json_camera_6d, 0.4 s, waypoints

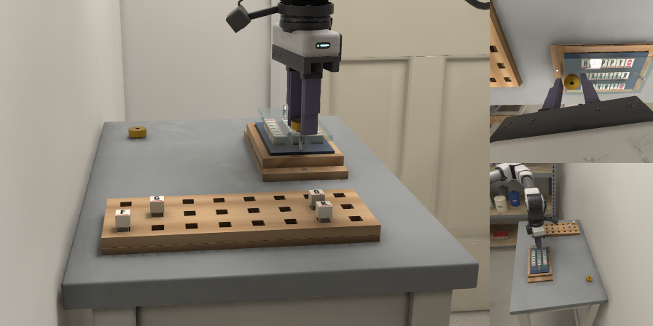R 75 -54 978, 0 95 30, -32 -29 90, 34. Base. Camera 1168, 0 -95 -30
{"arm": {"position": [0.075, -0.054, 0.978], "rotation": [-0.949, 0.092, -0.302, -0.316, -0.287, 0.905], "gripper": 0.034}, "base": [0.000, 0.000, 0.000]}

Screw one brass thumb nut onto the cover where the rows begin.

{"arm": {"position": [0.075, -0.055, 0.978], "rotation": [-0.329, 0.281, -0.901, -0.944, -0.104, 0.313], "gripper": 0.034}, "base": [0.000, 0.000, 0.000]}
